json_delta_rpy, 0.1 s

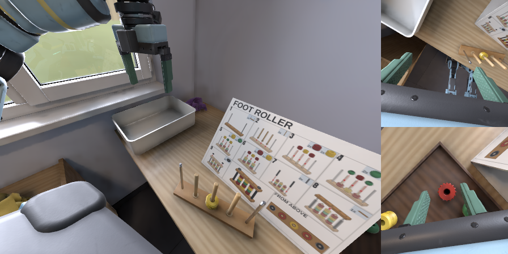R 379 -323 833, -27 33 -90, 77 64 0, 56. L 458 295 1117, 0 0 -100, 0 -100 0, 110. Base. Head 28 39. Camera 215 41 1238, 68 37 -63, 48 -88 0

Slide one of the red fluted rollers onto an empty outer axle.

{"right": {"position": {"x": 0.4, "y": 0.2, "z": -3.5}}}
